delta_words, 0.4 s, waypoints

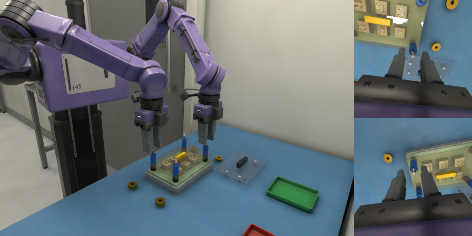R -70 338 665, 0 100 0, 64 0 77, 33. L 102 340 728, 0 100 0, 66 0 75, 33. Base. Camera 457, 0 35 94, 100 -1 0

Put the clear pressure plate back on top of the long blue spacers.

R right 5 up 19 near 72 open 9 L right 61 up 22 near 9 cw 32 close 3 B500500500
